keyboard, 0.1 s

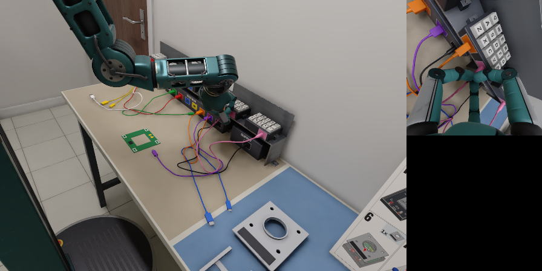R 124 447 717, 47 80 37, 85 -30 -43, 0, tips 0 -9 138, 5 3 135, -9 5 138. Base. Camera 554, 6 60 80, 100 -9 0

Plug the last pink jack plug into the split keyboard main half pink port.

> a1 s1 x1 thumb 0 -4 1 index 4 2 1 middle -3 1 2
